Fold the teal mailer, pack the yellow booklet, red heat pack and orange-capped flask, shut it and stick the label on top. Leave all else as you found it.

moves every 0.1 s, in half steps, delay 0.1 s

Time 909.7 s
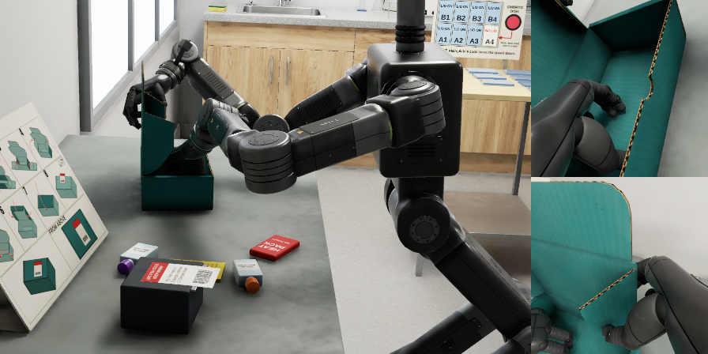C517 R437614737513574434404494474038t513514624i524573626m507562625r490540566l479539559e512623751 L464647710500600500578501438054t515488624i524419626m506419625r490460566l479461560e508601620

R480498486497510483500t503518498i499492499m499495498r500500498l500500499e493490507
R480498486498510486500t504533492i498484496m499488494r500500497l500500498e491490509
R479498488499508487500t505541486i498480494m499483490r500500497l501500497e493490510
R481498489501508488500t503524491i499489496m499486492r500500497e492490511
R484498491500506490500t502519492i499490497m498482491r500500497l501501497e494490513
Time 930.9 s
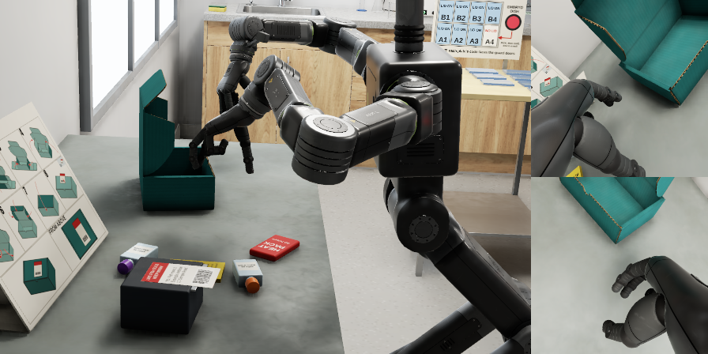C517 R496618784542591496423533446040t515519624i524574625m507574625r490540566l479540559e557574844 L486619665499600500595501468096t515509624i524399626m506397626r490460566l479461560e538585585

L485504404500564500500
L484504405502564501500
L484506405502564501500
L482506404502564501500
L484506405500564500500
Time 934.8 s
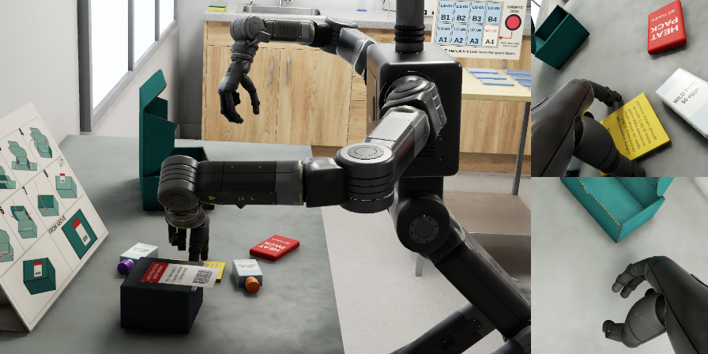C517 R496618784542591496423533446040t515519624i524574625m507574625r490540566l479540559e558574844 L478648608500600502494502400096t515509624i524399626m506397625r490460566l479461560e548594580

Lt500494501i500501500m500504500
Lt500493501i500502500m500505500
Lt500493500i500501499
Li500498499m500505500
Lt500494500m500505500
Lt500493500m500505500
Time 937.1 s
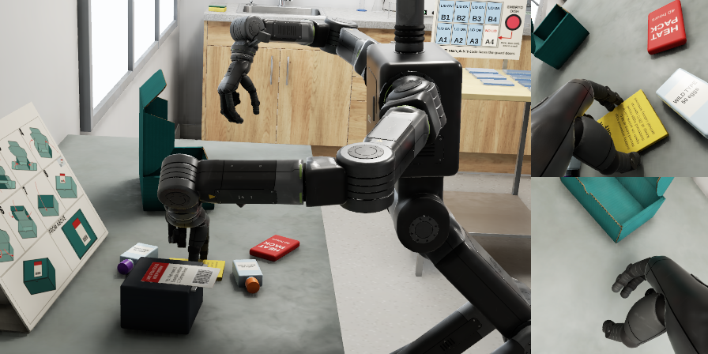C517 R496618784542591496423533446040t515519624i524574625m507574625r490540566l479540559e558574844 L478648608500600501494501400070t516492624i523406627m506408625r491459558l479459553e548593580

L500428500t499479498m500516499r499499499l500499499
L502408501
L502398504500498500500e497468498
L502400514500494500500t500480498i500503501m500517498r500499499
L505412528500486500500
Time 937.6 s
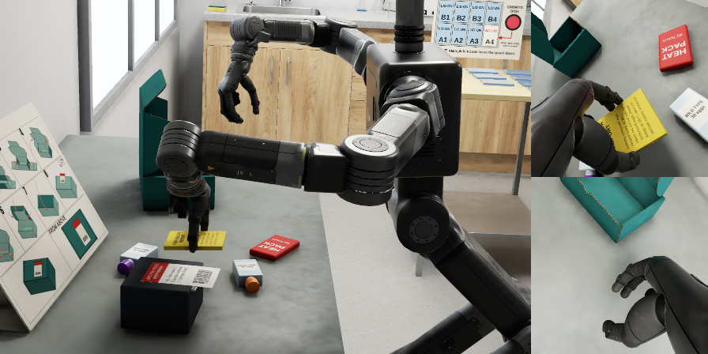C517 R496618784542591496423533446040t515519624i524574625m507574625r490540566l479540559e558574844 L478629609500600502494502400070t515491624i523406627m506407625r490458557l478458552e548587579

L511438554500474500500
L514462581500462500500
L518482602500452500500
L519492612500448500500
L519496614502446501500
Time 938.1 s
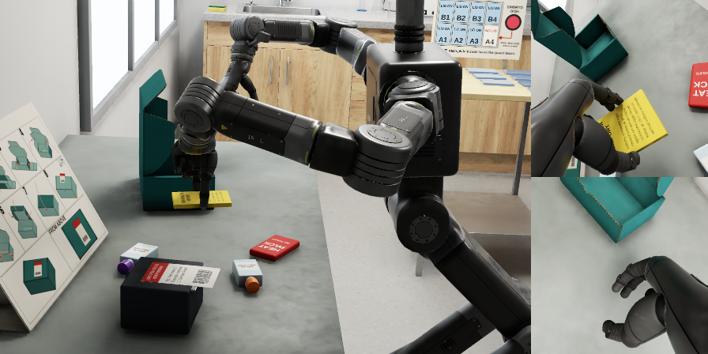C517 R496618784542591496423533446040t515519624i524574625m507574625r490540566l479540559e558574844 L480618623500600501518501402070t515492624i523405627m506407625r490458556l478458551e552585577

L518498616502446501500
L518498616502446501500e487492505
L518496616502446501500e471490509
L518496616504446501500
L518498616504446501500
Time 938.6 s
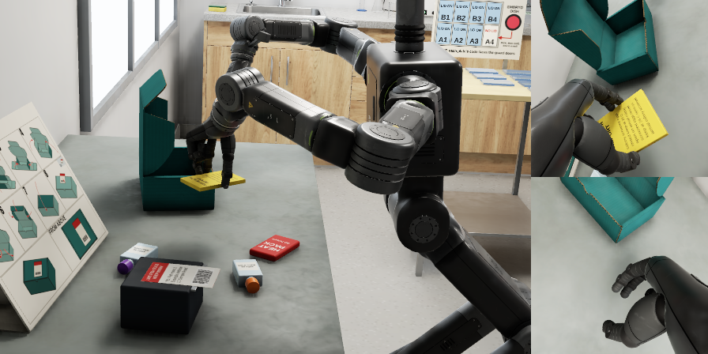C517 R496618784542591496423533446040t515519624i524574625m507574625r490540566l479540559e558574844 L484617653499600500563501422070t515492624i523405627m506407625r490458556l478458551e549584579

L512498614502446501500
L506498612500444500500
L494498611502444501500
L484500609502444501500
L472502605502444501500e383488630
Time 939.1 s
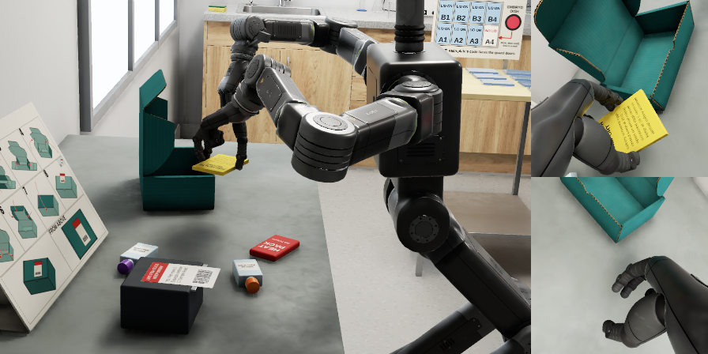C517 R496618784542591496423533446040t515519624i524574625m507574625r490540566l479540559e558574844 L485617681498600501591502458070t515492624i523405627m506407625r490458556l478458551e522584597

L463504604500444500500e396486639
L454504602500446500500e413486647
L449506599500448500500e431492645
L445508588500454503500e450496632
L439510575500462503500e468500614
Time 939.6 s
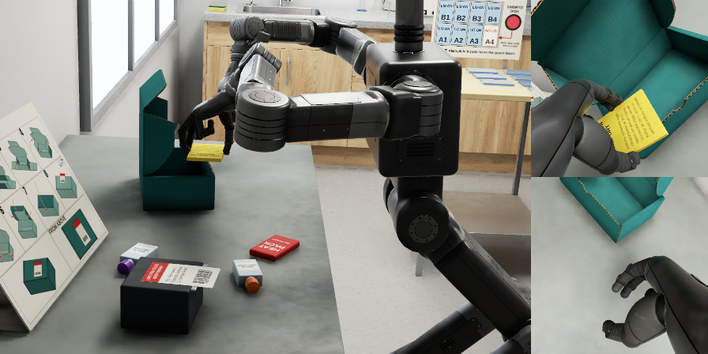C517 R496618784542591496423533446040t515519624i524574625m507574625r490540566l479540559e558574844 L474619706499600500600501502070t515492624i523405627m506407625r490458556l478458551e502581631

L435516557500476503500e481504585
L431520542502488501500e490508559
L438520525
L450516516
L470508508
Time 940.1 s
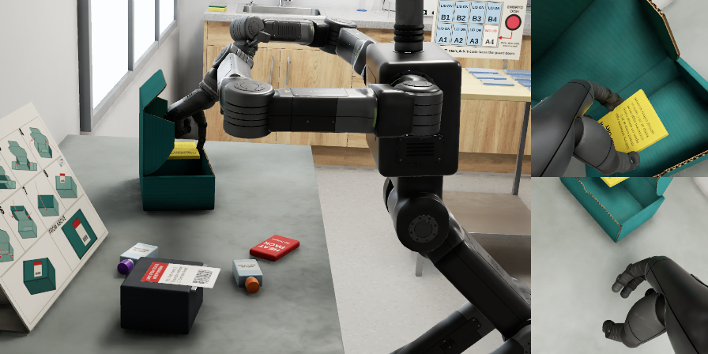C517 R496618784542591496423533446040t515519624i524574625m507574625r490540566l479540559e558574844 L460623718499600500598501517070t515492624i523405627m506407625r490458556l478458551e499582644

hold
hold
hold
hold
hold
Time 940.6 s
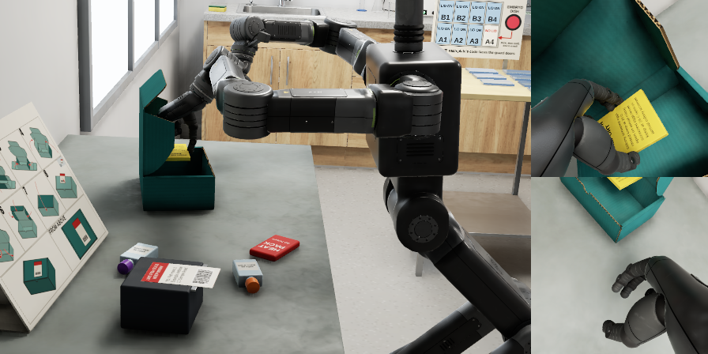C517 R496618784542591496423533446040t515519624i524574625m507574625r490540566l479540559e558574844 L456624719498600500599502517070t515492624i523405627m506407625r490458556l478458551e499583646

L501498496
L502498494
hold
hold
hold
L503510500
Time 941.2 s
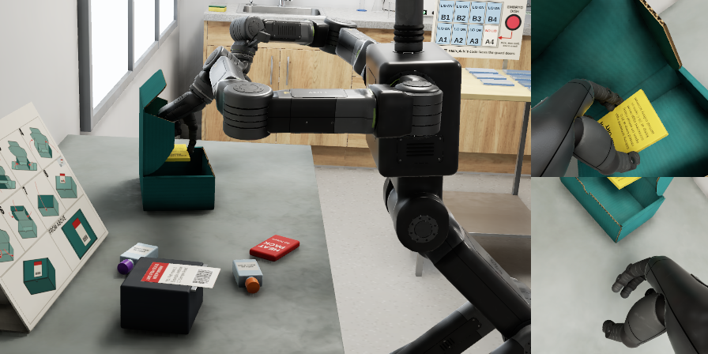C517 R496618784542591496423533446040t515519624i524574625m507574625r490540566l479540559e558574844 L456625719498600500599502517070t515492624i523405627m506407625r490458556l478458551e499583645

L506526499500498500500
L506550499
L507564497
L507568497e502532504
L506564499e502528504
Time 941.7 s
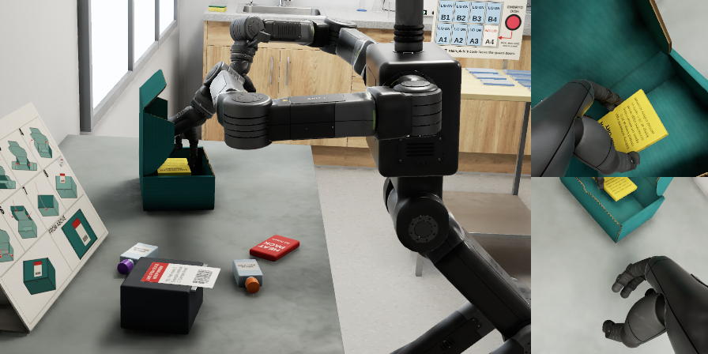C517 R496618784542591496423533446040t515519624i524574625m507574625r490540566l479540559e558574844 L457637719498600500598502518070t515492624i523405627m506407625r490458556l478458551e499590645

L504552498
L504544498500500500500
L502532497
L503522500
hold
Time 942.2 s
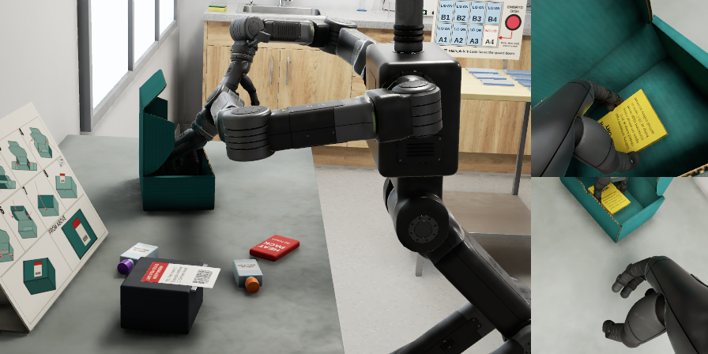C517 R496618784542591496423533446040t515519624i524574625m507574625r490540566l479540559e558574844 L457647719498600500598502518070t515492624i523405627m506407625r490458556l478458551e500595646

L501502498
hold
hold
L501498498
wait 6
Li500502500r500499499l500500499
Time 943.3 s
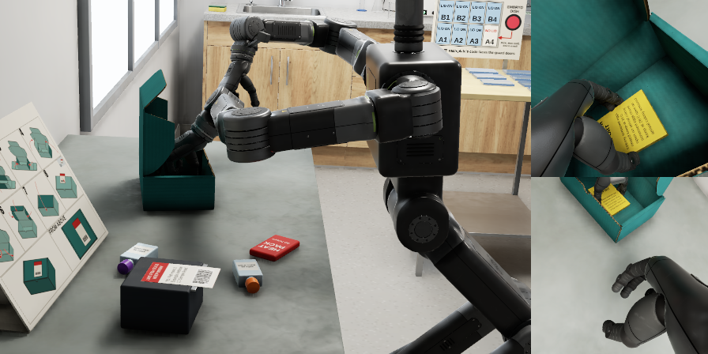C517 R496618784542591496423533446040t515519624i524574625m507574625r490540566l479540559e558574844 L457647719499600500598501518070t515492624i523406628m506407625r490458556l478458551e500595646

Lt500486499i500501500m500512499
Lt500496500m500504500r499500500l500500501
L502500497t500501500i500499500m500499500r500501501l500500501
Lt500501500i500499500m500499500
Lt500502500i500498500m500499500
Lt500503500m500498500
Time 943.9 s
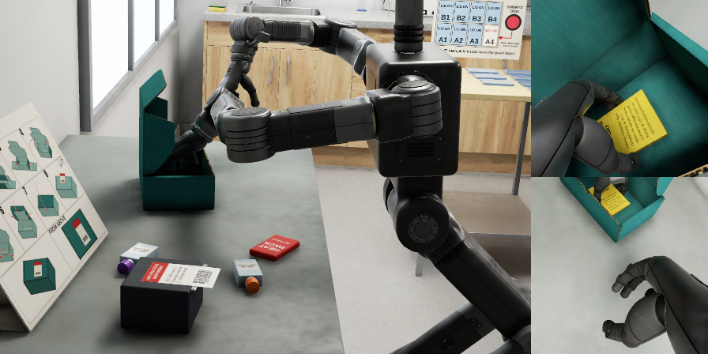C517 R496618784542591496423533446040t515519624i524574625m507574625r490540566l479540559e558574844 L457647719499600500598502518074t515493624i524403627m507405625r490458557l478458552e500595646

Lt500508500i500498499m500496500r500500502l501500501
Lt500513500i500494499l501502503
Lt500513499i500492498m500499500r500501505l500501503
Lt500509499i500493498m500501500l501502503
Li500496499r500500502l501502503
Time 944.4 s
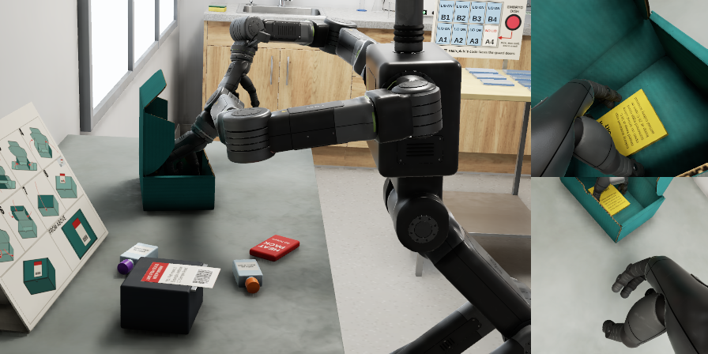C517 R496618784542591496423533446040t515519624i524574625m507574625r490540566l479540559e558574844 L457648719499600500598501518092t515506624i524397625m507401625r490459561l478460555e500595646

Lt500498500i500505500r500501505l501501505
L501496498t500495501i500505501
Li500503500
L501490498
L501472498
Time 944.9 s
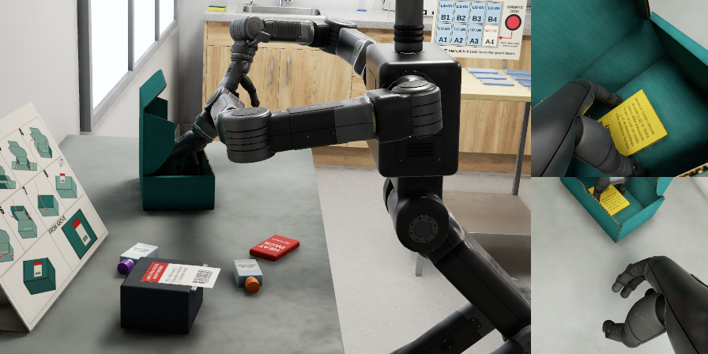C517 R496618784542591496423533446040t515519624i524574625m507574625r490540566l479540559e558574844 L457647719498600500598502518086t515504624i523404627m507402625r490460566l479461560e500595646

L503458500
L503466500i501496498
Li501496498
L501496498t500492501i500495499m500504500r500500499l500500499
Lt500482502i500501500m500509500r500500497l500500497
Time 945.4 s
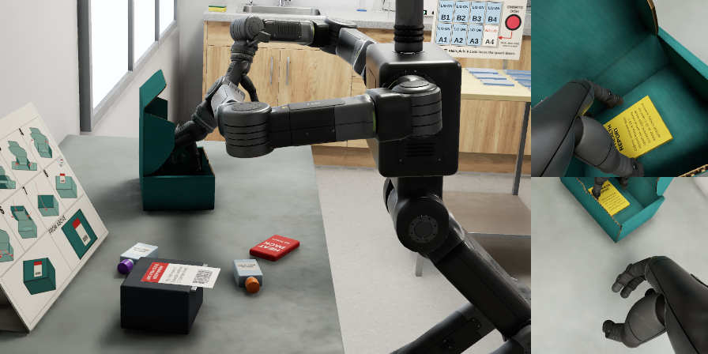C517 R496618784542591496423533446040t515519624i524574625m507574625r490540566l479540559e558574844 L457642719498600500598502518085t515504625i524405627m507402625r490460566l479461560e499593646

Lt500501499i500497498m499500500r499500500l500499500
L502488497t500506499i500497498m500498500r500500501l500500501
L504470498
L511446498i501495498
L523426499i501495498e496458502
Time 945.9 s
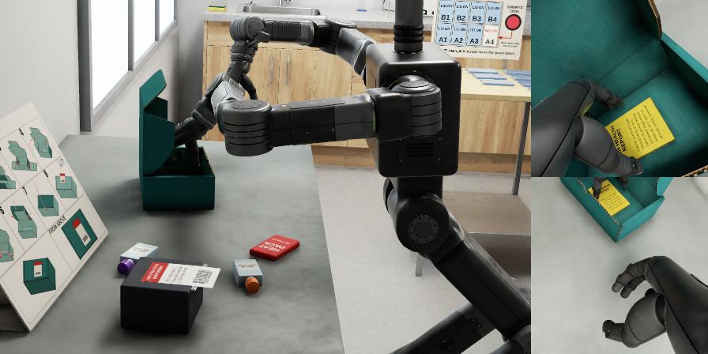C517 R496618784542591496423533446040t515519624i524574625m507574625r490540566l479540559e558574844 L458637719498600500598502518081t515501625i523405627m506405625r490460566l479461560e499591645

L541414497
L561412494500502500500t500493501i500495499m500504500r500500499l500500499e499448492
L570428474503508500500t500500499i500494498m499500500r499500500l501500500e505444462
L567446444508516499500t500502499i500497498m500499500e515456420
L560468413511522498500i500499499r500500501e529482383
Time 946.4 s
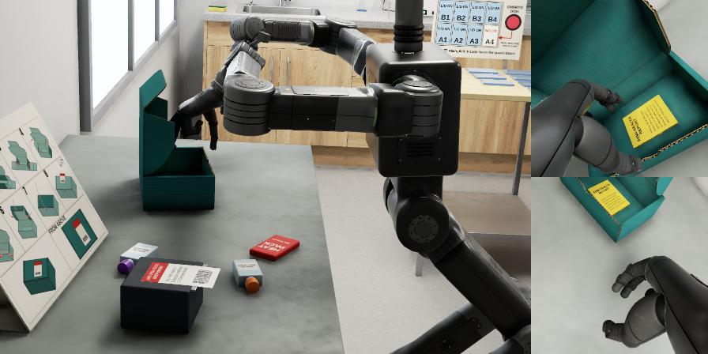C517 R496618784542591496423533446040t515519624i524574625m507574625r490540566l479540559e558574844 L470619715498600502599502513081t515500624i523403627m506406625r490460566l479461559e500578638

L554482393514528498500i500498499e547508354
L544488386513534499500i500496498e566522346
L532490386510538500500e584530348
L518492382504544501500t500494501i501493498m500503500
L503494382499548502500t501484501i500499500m500508500r500500498l500500498
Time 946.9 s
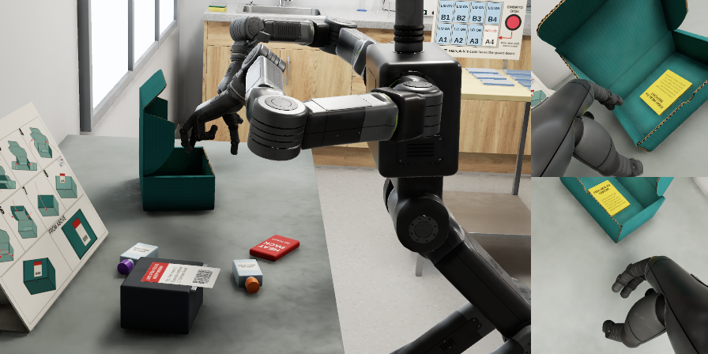C517 R496618784542591496423533446040t515519624i524574625m507574625r490540566l479540559e558574844 L479616692499599511599502488082t515502624i523405627m506405625r490460566l479461560e512582609

L490496383493550503500t500501500i501496498m500499500r500499500l499500500
L483496382492552504500i500497498
L479496382492554504500r500500501l500500501
L477494381491556506500i500497498
L479496394491550506500i501496498
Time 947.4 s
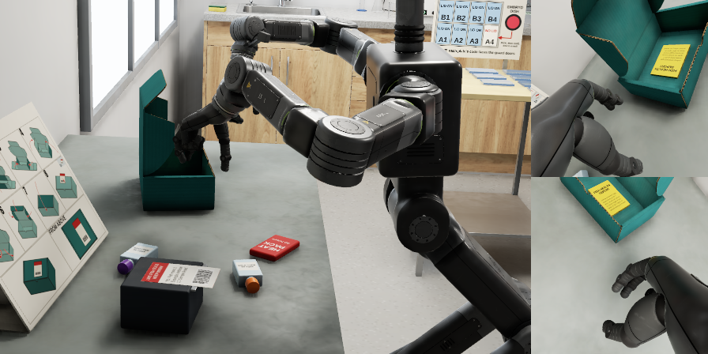C517 R496618784542591496423533446040t515519624i524574625m507574625r490540566l479540559e558574844 L476615660500600505582503443081t515501624i523405627m506405625r490460566l478461560e541584582

L484496415492540504500i501495498
L490498449494526501500t500491501i500496499m500504500r500500499l501500499
L496498478t501482501i500501500m500509500r500500497l501500497
Lt501477500i500504501m500511499
L503498500499500502500t500509499i501499498m500495500r500500501l500500501
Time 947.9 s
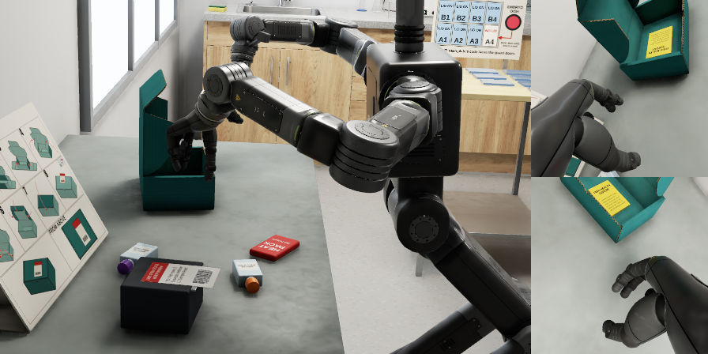C517 R496618784542591496423533446040t515519624i524574625m507574625r490540566l479540559e558574844 L474615648499600502570502428064t516489625i523407628m506411625r490460564l479461558e547585580

Li501495497l500500502
Li500497497m500492500
Li500499499l500500501
hold
L499500502
hold
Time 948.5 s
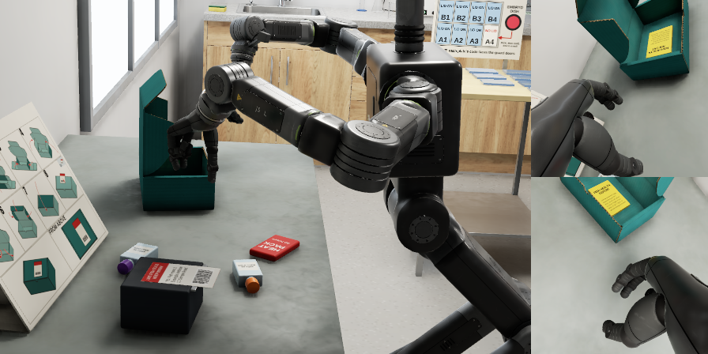C517 R496618784542591496423533446040t515519624i524574625m507574625r490540566l479540559e558574844 L474615648498600501570502428082t515501624i524405625m506405625r490460566l479461559e547585580

hold
hold
B499499502
B493495512
B482488529
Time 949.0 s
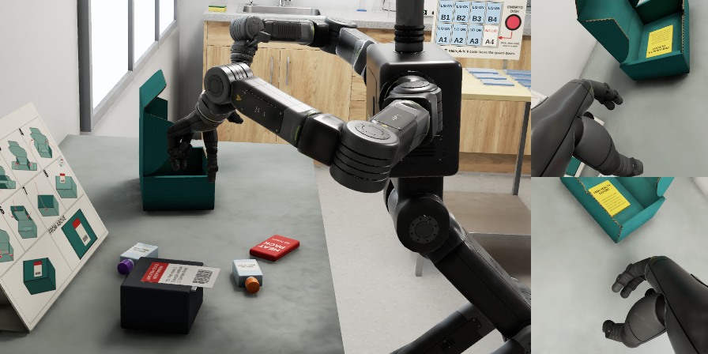C517 R496618783542591496423533445040t515519624i524574625m507574625r490540566l479540559e557574845 L475615647499600501570502429082t515501624i524405625m506405625r490460566l479461560e549585580

B471480547
B465475558
B463473561
B466475555
B474481544
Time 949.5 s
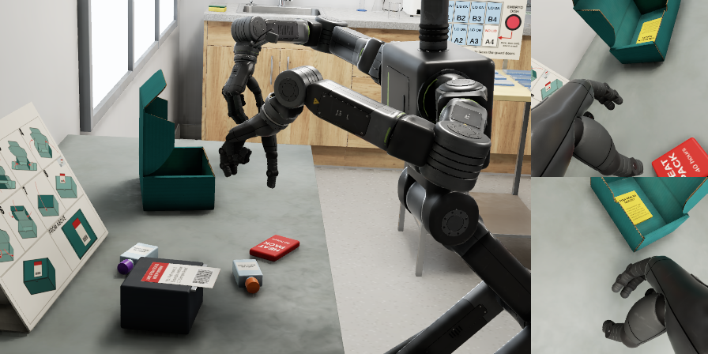C517 R502618777541591504436533431040t515519624i524574625m507574625r490540566l479540559e548574849 L508614640498600501583502444082t515501624i524405625m506405625r490460566l479461560e592585588

B485489526
hold
hold
hold
hold
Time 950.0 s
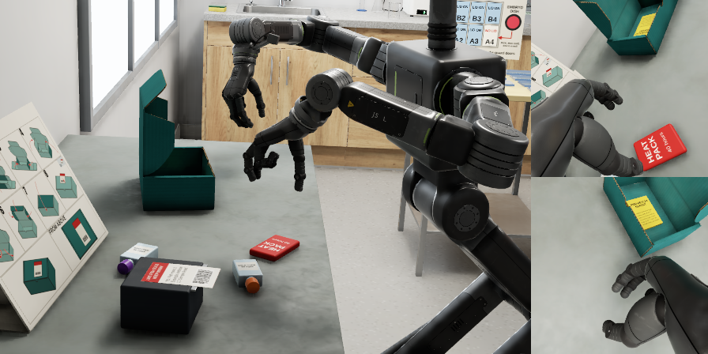C517 R501618775542591507439533428040t515519624i524574625m507574625r490540566l479540559e545574849 L513615638498600501586502448082t515501624i524405625m506405625r490460566l479461560e602585591

hold
hold
hold
hold
hold
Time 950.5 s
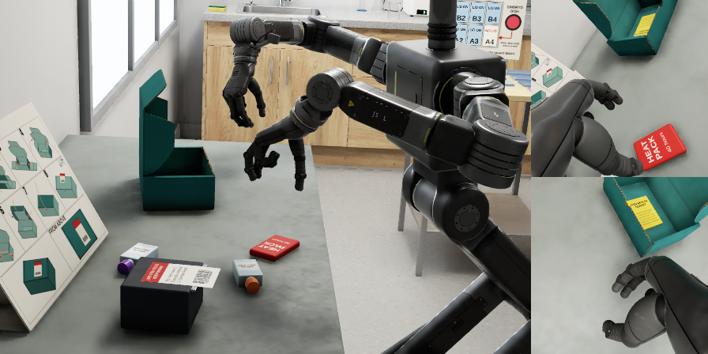C517 R501618776541591506439533428040t515519624i524574625m507574625r490540566l479540559e546574850 L514615639498600501585502448082t515501624i524405625m506405625r490460566l479461560e602585591

L500516500
L502536501
L502558501500502500500
L502564501
L500558500
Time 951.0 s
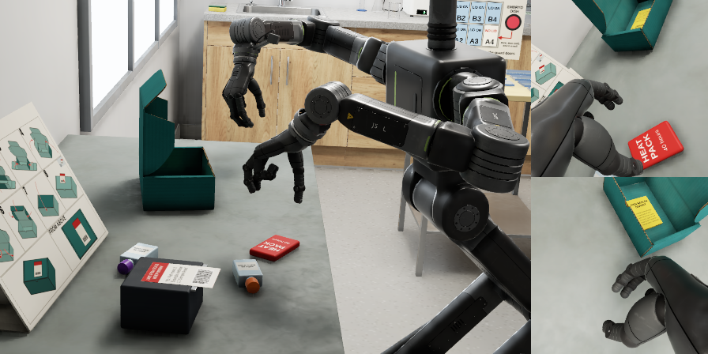C517 R501618776541591506439533428040t515519624i524574625m507574625r490540566l479540559e546574850 L514624639498600501585502447082t515501624i524405625m506405625r490460566l479461560e603587591

L500544500
L500524500
hold
hold
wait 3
L502496501
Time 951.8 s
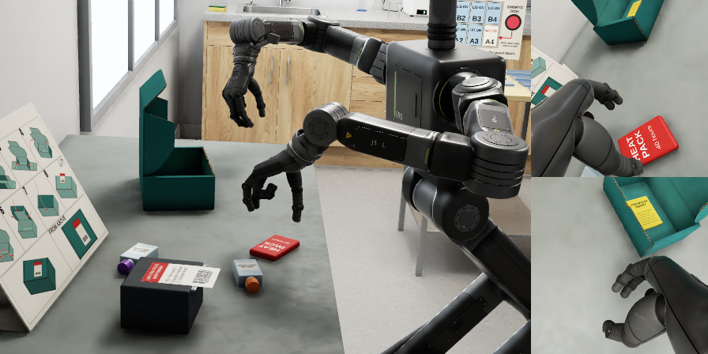C517 R501618776541591506439533428040t515519624i524574625m507574625r490540566l479540559e546574849 L513630639498600501585502447082t515501624i524405625m506405625r490460566l479461560e603589591

hold
hold
hold
L502512497
L505526493501500498500
L507548493
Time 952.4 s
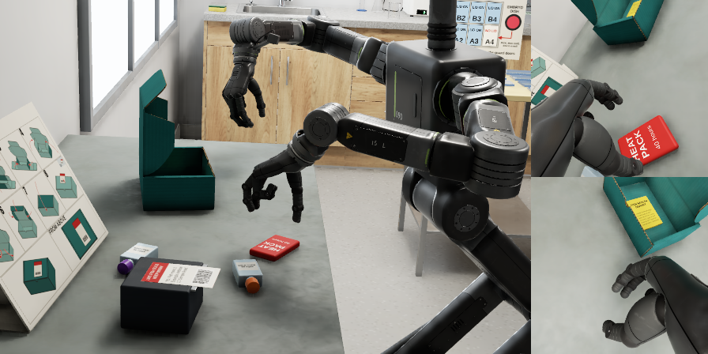C517 R501618776541591506439533428040t515519624i524574625m507574625r490540566l479540559e546574849 L514632638498600501585502447082t515501624i524405625m506405625r490460566l479461560e604589591

L509560494
L506562495
L505554496
L502540497
L503526500
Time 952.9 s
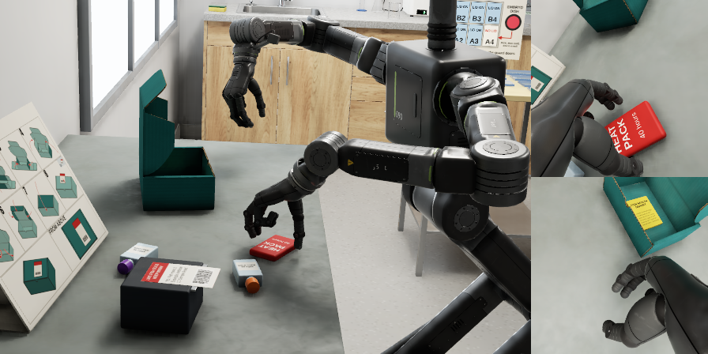C517 R501618776541591506439533428040t515519624i524574625m507574625r490540566l479540559e546574849 L515646637499600501585501447082t515501624i524405625m506405625r490460566l479461560e605593591

L500512500
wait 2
L502498501
hold
Lt500495500i500505500m500505500
hold
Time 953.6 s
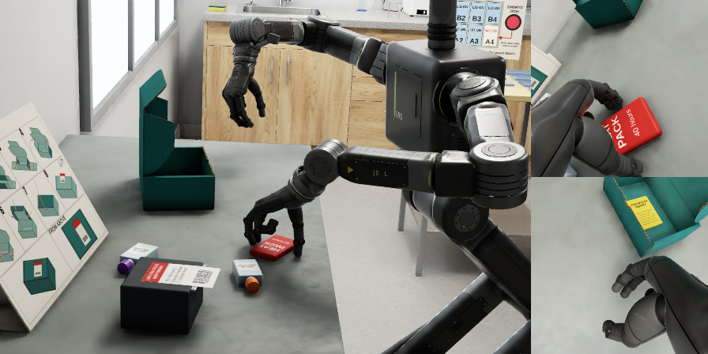C517 R501618776541591506439533428040t515519624i524574625m507574625r490540566l479540559e546574849 L515648637499600501585502447081t515501624i524405625m506405625r490460566l479461560e605593591

Lt500495500i500505500m500505500
Lt500495500i500505500m500505500
Lt500495500i500505500m500505500
Lt500495500i500505500m500505500
Lt500496500i500505500m500505500
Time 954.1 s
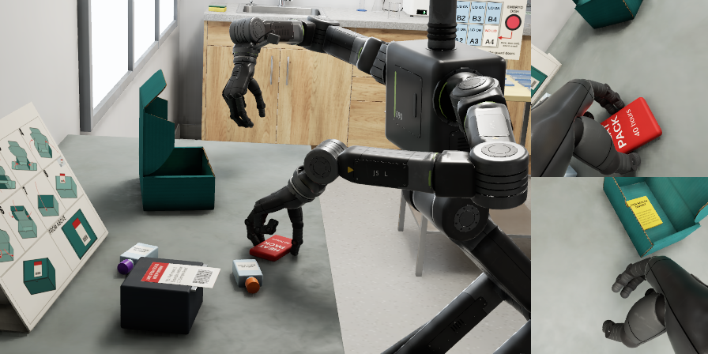C517 R501618776541591506439533428040t515519624i524574625m507574625r490540566l479540559e546574849 L515648637499600501585501447062t515492624i524415625m506414625r490460566l479461560e605593591

Lt500496500i500505500m500505500
Lt500496500i500505500m500505500
Lt500499500i500501500m500501500
Lt500491500i500503500m500503500r500500499l500500499
Lt501482498i499507499m500507498r500500497l501500497
Lt501477497i499511499m500510498
Lr500500497l501499497
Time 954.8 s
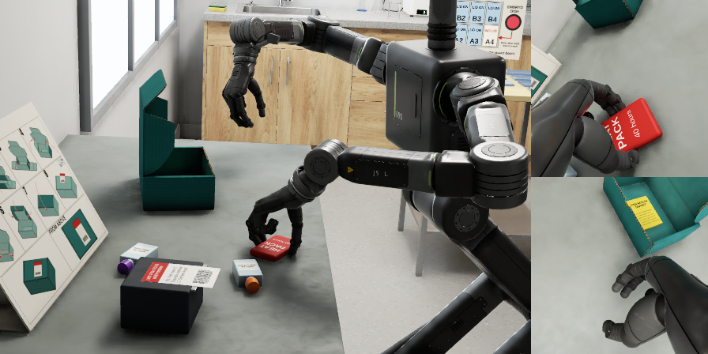C517 R501618776541591506439533428040t515519624i524574625m507574625r490540566l479540559e546574849 L515648637499600501585501447056t515489624i524418625m506418625r490460565l479461558e605593591

Lt501477497i499513499m499512498r500500497
Lr500500497l500500498
Lr500500497l500500498
hold
Li499512499r500499497l500499498
L501496498
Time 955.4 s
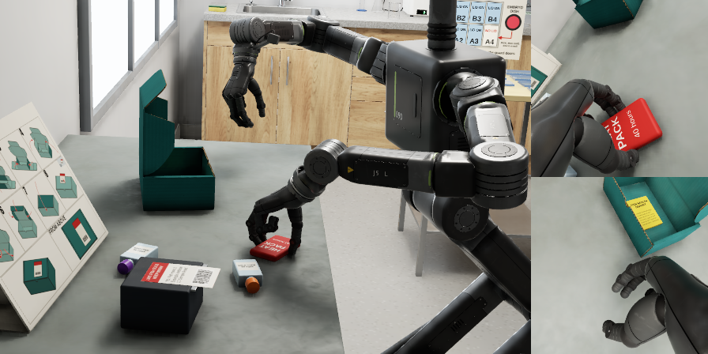C517 R501618776541591506439533428040t515519624i524574625m507574625r490540566l479540559e546574849 L515648637499600501585501447055t515489625i524419625m506419625r491460559l479460554e605593591

L501484498
L500468500r499499499l500499499
L502444501
L502424501e500474497
L500404500r500499499l500499499
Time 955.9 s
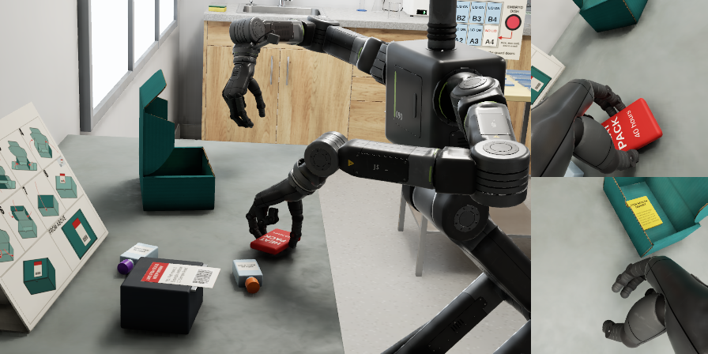C517 R501618776542591506439533428040t515519624i524574625m507574625r490540566l479540559e546574849 L515641637499600501585502447055t515489625i523419626m506419625r490458557l478459552e606591591

L499398502500498500500
L491406516500494500500
L483424534500490500500
L467452560500486500500
L456476579500480500500
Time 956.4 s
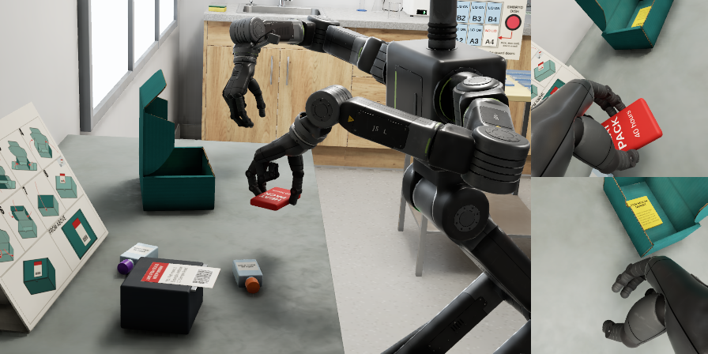C517 R501618776541591507439533428040t515519624i524574625m507574625r490540566l479540559e546574849 L513620641499600501587502452055t515489625i523419626m506419625r490458556l478458551e598586592

L448492593500476500500e403496529
L446496599500474500500
L445500601500472500500
L445500601500472500500
L446498599499472502500
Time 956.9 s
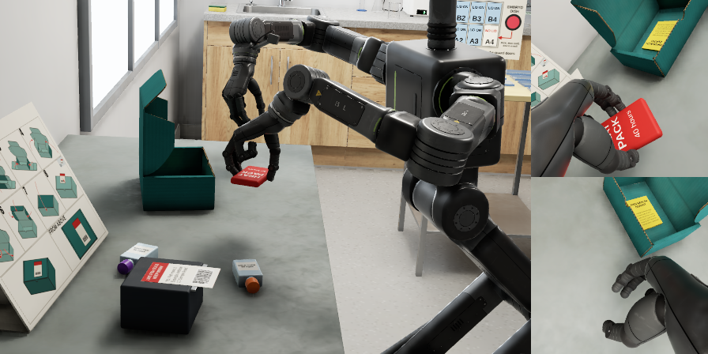C517 R501618776542591507439533428040t515519624i524574625m507574625r490540566l479540559e546574849 L499618664499600501596501471055t515489625i523419626m506419625r490458556l478458551e573586602

L446500599499472502500e397492576
L446500599499472502500e404490584
L445498601500474503500e409488593
L448498600500474503500
L448500598499474502500
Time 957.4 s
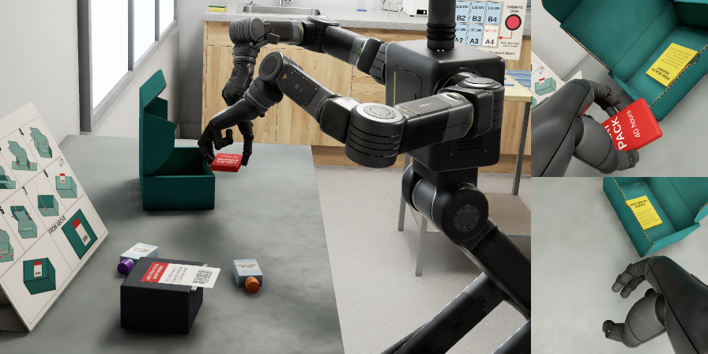C517 R501618776541591506439533428040t515519624i524574625m507574625r490540566l479540559e546574849 L487619686499600500600501491055t515489625i523419626m506419625r490458556l478458551e554585618

L446500597499474502500
L445500594500474503500
L444504583502478501500e455490608
L438508569502482501500
L434514551499490502500
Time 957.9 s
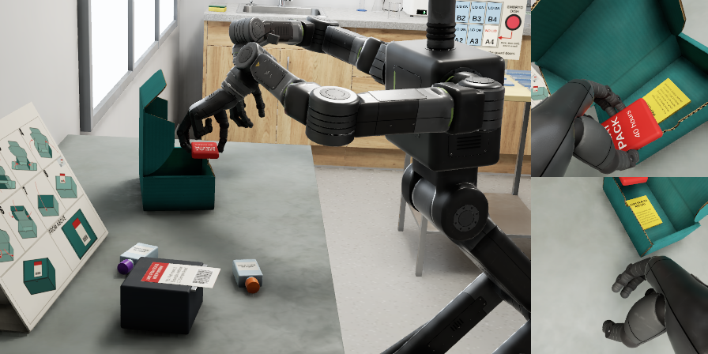C517 R501618776542591506439533428040t515519624i524574625m507574625r490540566l479540559e546574849 L473620710499600500599501513055t515489625i523419626m506419625r490458556l478458551e538583644

L432518537e483494579
L442518523e491486557
L456510513e496488544
L478504504502500501500e498496523
hold
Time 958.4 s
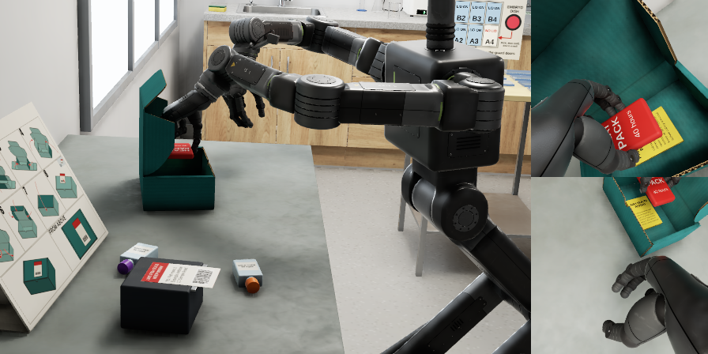C517 R501618776542591506439533428040t515519624i524574625m507574625r490540566l479540559e546574849 L458624719499600499599501517055t515489625i523419626m506419625r490458556l478458551e534581662

hold
hold
hold
hold
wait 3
L504508498
